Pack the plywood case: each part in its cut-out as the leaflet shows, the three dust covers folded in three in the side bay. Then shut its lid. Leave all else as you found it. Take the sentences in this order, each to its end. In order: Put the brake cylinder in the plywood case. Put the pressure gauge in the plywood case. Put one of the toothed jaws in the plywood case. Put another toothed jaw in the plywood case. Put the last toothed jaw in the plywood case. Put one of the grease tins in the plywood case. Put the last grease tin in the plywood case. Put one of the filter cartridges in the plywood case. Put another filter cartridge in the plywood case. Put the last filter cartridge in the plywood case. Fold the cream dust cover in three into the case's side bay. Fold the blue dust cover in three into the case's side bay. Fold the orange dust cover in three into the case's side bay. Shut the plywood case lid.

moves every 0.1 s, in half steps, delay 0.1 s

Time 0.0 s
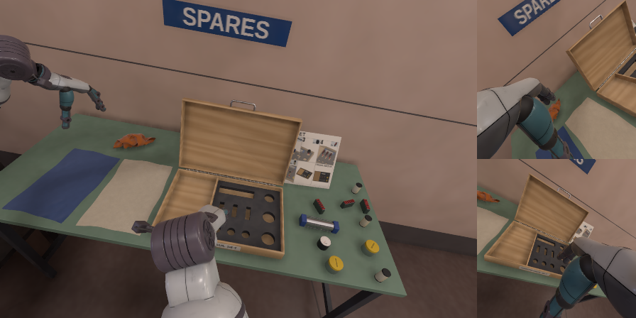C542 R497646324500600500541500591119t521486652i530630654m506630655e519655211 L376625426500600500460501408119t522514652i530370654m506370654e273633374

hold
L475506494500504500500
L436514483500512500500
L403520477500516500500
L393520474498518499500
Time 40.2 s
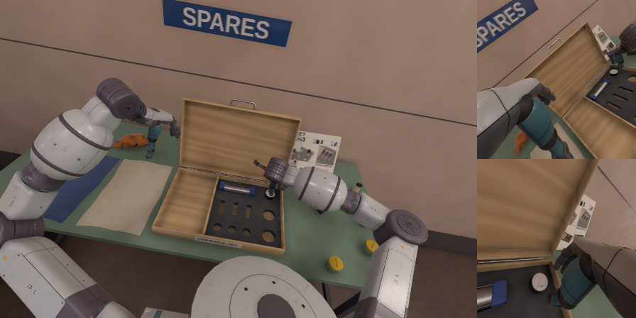C542 R576706427500600500573500568050t521522653i530593655m505593655e653650344 L448637410500600501456501410119t521514652i530370654m506370654e372650323

R575498485498516499500
R575498485498516499500
R575498485500516500500
R577500486500518500500
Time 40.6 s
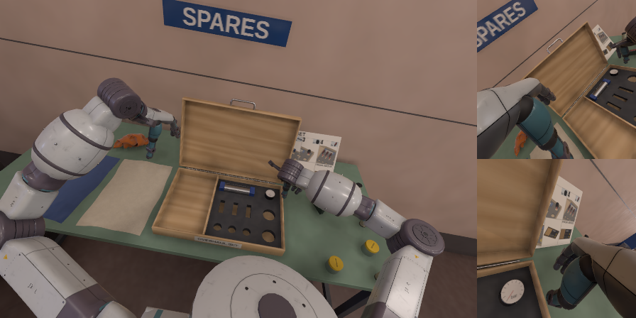C542 R595706424500600500582500558050t521522653i530593655m505594655e664651335 L449637411500600501456501410119t521514652i530370654m506370654e372650323

R575500492500518500500
R572502500498518499500e524496473
R572504503498518499500
R572504503500518500500
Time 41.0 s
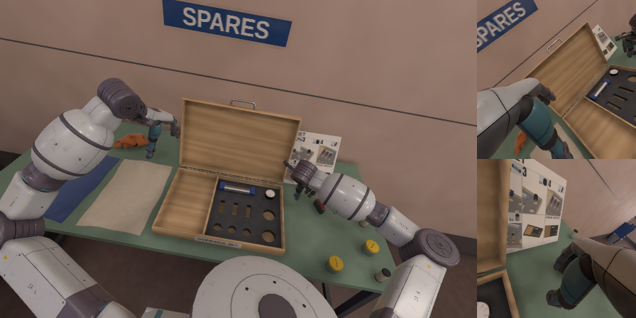C542 R608707422499600500588501548050t521522653i530593655m505593655e668651330 L449637411500600501456501410119t521514652i530370654m506370654e372650323

R572504503500516500500
R572504503500516500500
R572504503500518500500
R568508502501518498500
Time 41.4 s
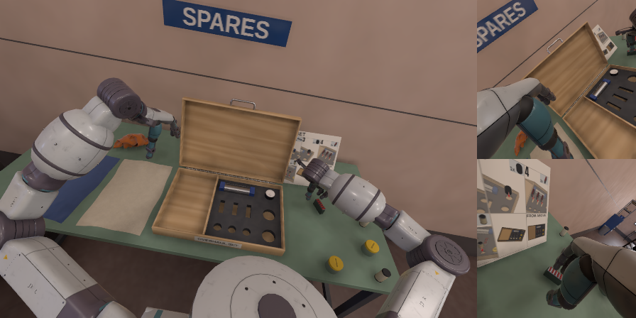C542 R626707423499600500594501535050t521522653i530593655m505593655e674653324 L449637411500600501456501410119t521514652i530370654m506370654e372650323

R552526503
R534548505
R515554503498500499500
R504548501e499510502
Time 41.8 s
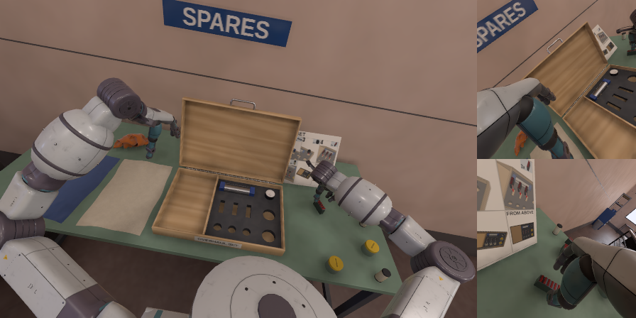C542 R635714424499600500596501529050t521522653i530593655m505594655e676656322 L449637411500600501456501410119t521514652i530370654m506370654e372651323

R499542502
R500538500
R498528499
hold
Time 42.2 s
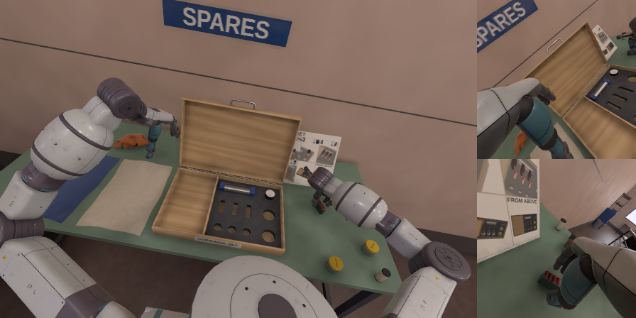C542 R635722424500600500596500529050t521522653i530593655m505593655e675658322 L449637411500600501456501410119t521514652i530370654m506370654e372650323

hold
hold
hold
hold
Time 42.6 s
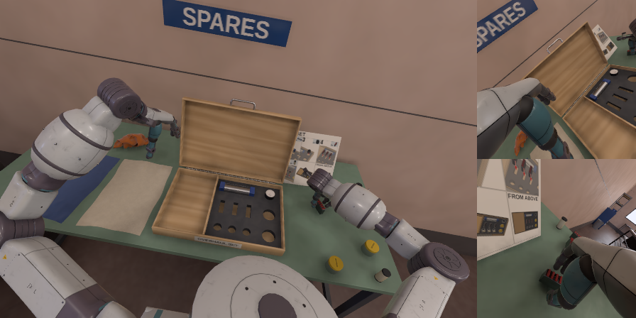C542 R635723424500600500596500529050t521522653i530593655m505593655e675658322 L449637411500600501456501410119t521514652i530370654m506370654e372650323

Rt500503500i500496500m500496500
Rt500505500i500494500m500494500
Ri500494500m500494500
Rt500504500i500494500m500494500
Rt500504500i500494500m500494500
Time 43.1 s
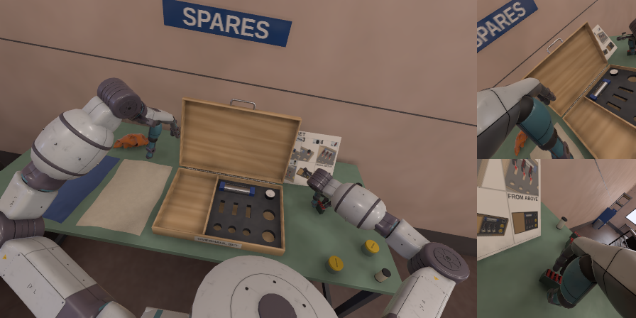C542 R635723424500600500596500529041t522526653i530587655m506588655e675658322 L449637411500600501456501410119t521514652i530370654m506370654e372650323

Rt500504500i500494500m500494500
Rt500504500i500494500m500494500
Rt500505500i500494500m500494500
Rt500505500i500494500m500494500
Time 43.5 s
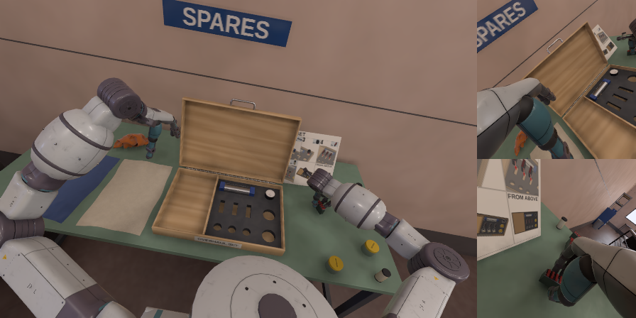C542 R635723424500600500596500529029t522531653i530580655m506581655e675658322 L449637411500600501456501410119t521514652i530370654m506370654e372650323

Rt500505500i500498500m500494500
R500500500t500505500m500499499
Rt500505500
Rt499505500
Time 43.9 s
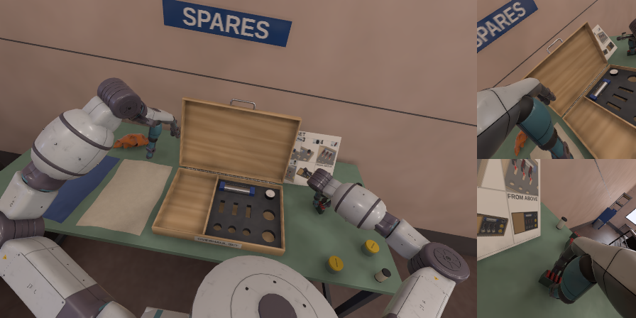C542 R636723424500600500596500529019t522536653i530576655m505575655e675658322 L449637411500600501456501410119t521514652i530370654m506370654e372650323

Rt500504499i500496499m500497500
Rt501510497i500491497m500494499
Rt502516495i500487496m501492498
Rt502517494
Rt502518494i499488496m501493497
hold
Rt501517495
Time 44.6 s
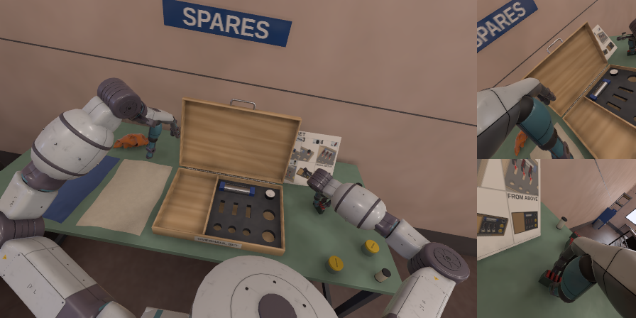C542 R636723424500600500596500529014t522539653i530574654m506574654e675658322 L449637411500600501456501410119t521514652i530370654m506370654e372650323

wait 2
R497482498
R495464496
R494452498
R489450495500502500500
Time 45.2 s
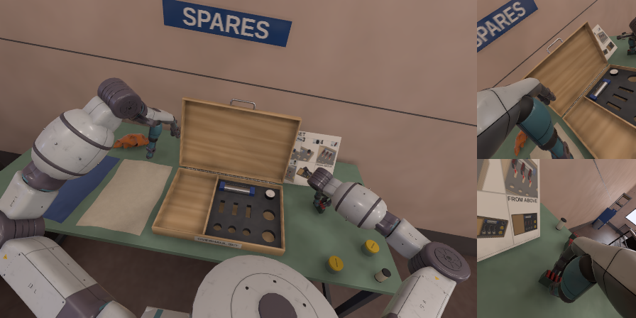C542 R635720424500600500596500529014t522539653i529574654m506574654e675657322 L449637411500600501456501410119t521514652i530370654m506370654e372650323

R471452486500506500500
R452452478500510500500e488468513
R443454473500512500500e478442521
R437456474500512500500e474428523 Le499502502
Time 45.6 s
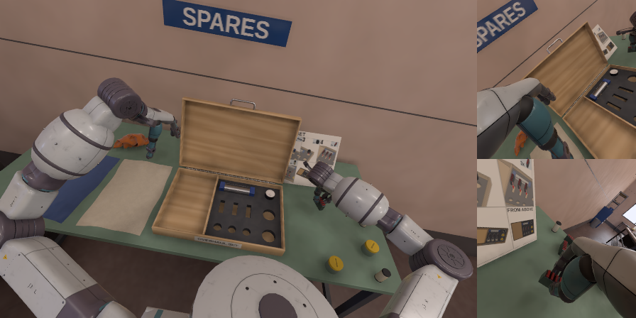C542 R628710420500600500597500525014t522539653i529574654m506574654e673650324 L449637411500600501456501410119t521514652i530370654m506370654e372650323

R422468481500510500500
R406490486498510499500e439416547
R399498493497510500500e424396551
R397492492498512499500e425420549
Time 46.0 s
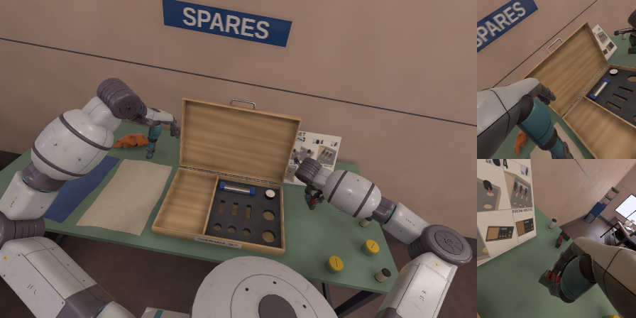C542 R611706417500600501599500517014t522539653i529574654m506574654e662633332 L449637411500600501456501410119t521514652i530370654m506370654e372651324

R395492491500510500500e425446549
R398496491499510502500e425462549
R400496492499510502500e429476547
R399496493499510502500e420470546
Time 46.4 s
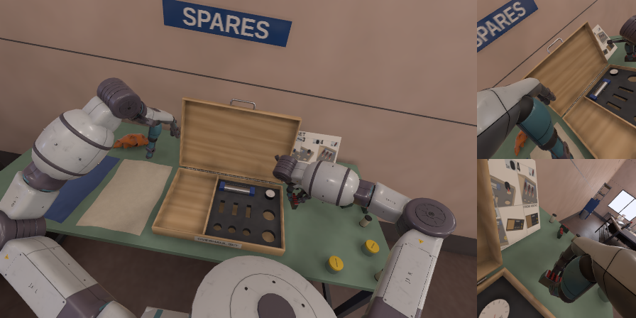C542 R592705415500600501599500510014t522539653i529574654m506574654e650626340 L449637411500600501456501410119t521514652i530370654m506370654e372651324

R399496493498508499500e412464543
R398496491498508499500e412478543
R398498491500510500500e419492540
R400498492499510502500e411480534
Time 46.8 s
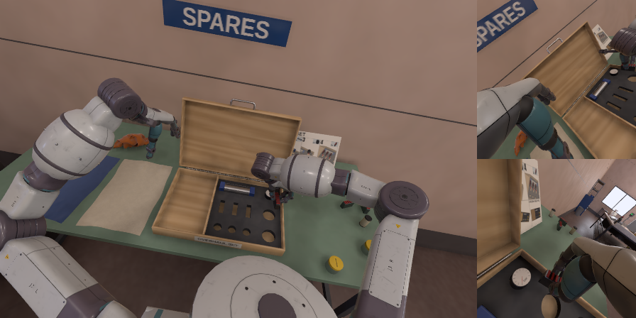C542 R571705413501600501600499504014t522539653i529574654m506574654e633620349 L449637411500600501456501410119t521514652i530370654m506370654e372651324

R400498492499510502500e407468526
R398496491500510500500e407480526
R398494491500508500500e411496527
R400496492499508502500e415504525
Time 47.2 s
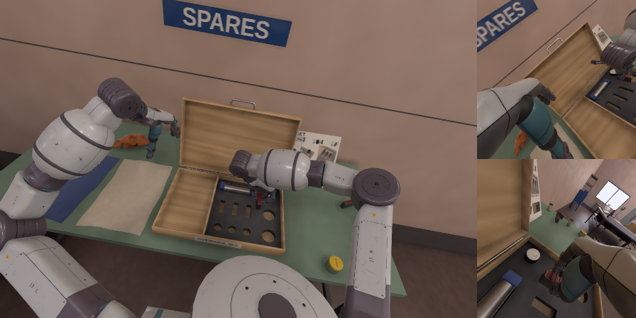C542 R549705411500600501600500496014t522539653i529574654m506574654e613616356 L449637411500600501456501410119t521514652i530370654m506370654e372651324

R400496492499510502500
R401500493502510501500
R412506496
R426512501
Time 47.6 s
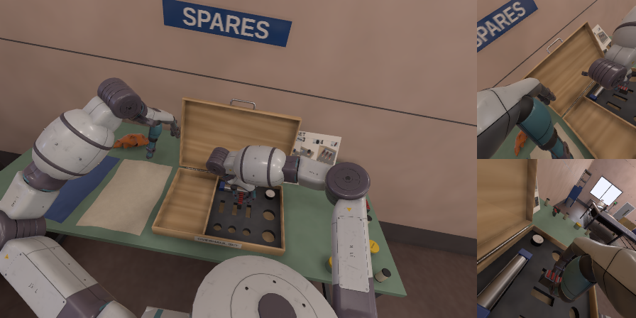C542 R528705409500600501599500489014t522539653i529574654m506574654e595618361 L449637411500600501456501410119t521514652i530370654m506370654e372651324

R436516503
R440516504e451532514
R459518502e469540515
R480520500e493540513
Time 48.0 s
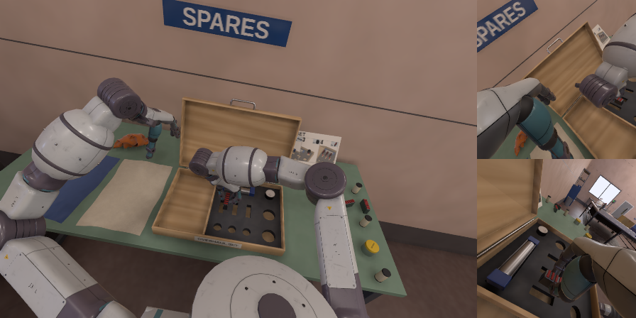C542 R512709410500600501599500489014t522539653i529574654m506574654e580626365 L449637411500600501456501410119t521514652i530370654m506370654e372651324

R496522499e503532510
R497520500e500532510
R497510500e504520505
Re502506501
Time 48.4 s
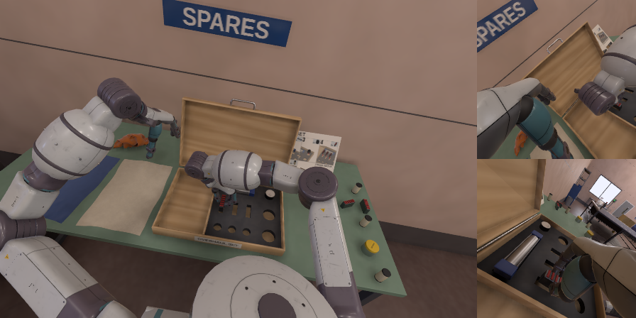C542 R511714410500600501599500489014t522539653i529574654m506574654e581631366 L449637411500600501456501410119t521514652i530370654m506370654e372651324

Rt503517495i500489497m500492497
hold
hold
hold
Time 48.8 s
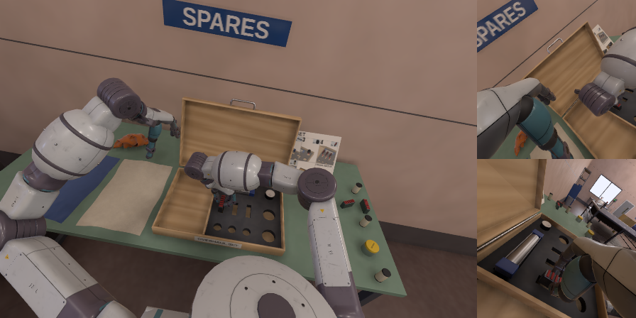C542 R510714410500600501599500489014t523539653i530574655m506573654e581632366 L449637411500600501456501410119t521514652i530370654m506370654e372651324

R500498503496498499500
R501500506494494498500e502518504
R501502506
R500504503
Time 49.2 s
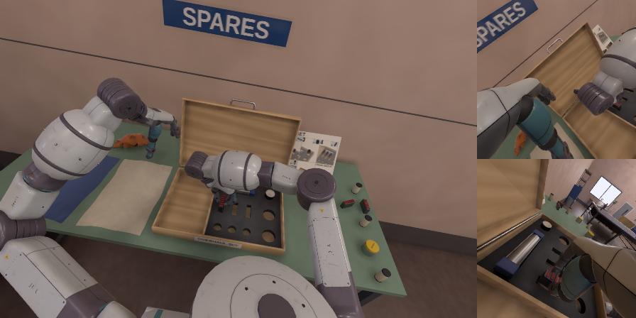C542 R510714410501600499600499491014t523539653i530574655m506573654e581634367 L449637411500600501456501410119t521514652i530370654m506370654e372651324

R501504498
R500506497
R500506500
R500506500t500518495m500494497
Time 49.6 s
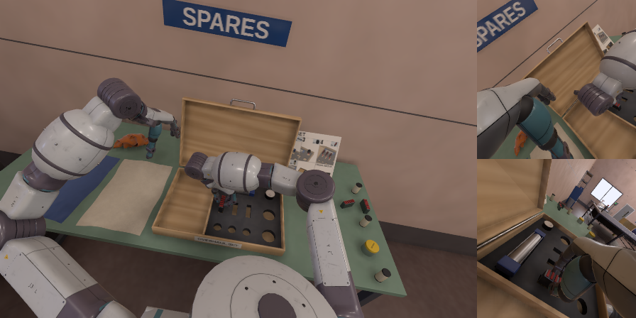C542 R511716410501600498600499491014t523539653i530574655m506573654e581636367 L449637411500600501456501410119t521514652i530370654m506370654e372651324

hold
hold
hold
R500500500500496500500
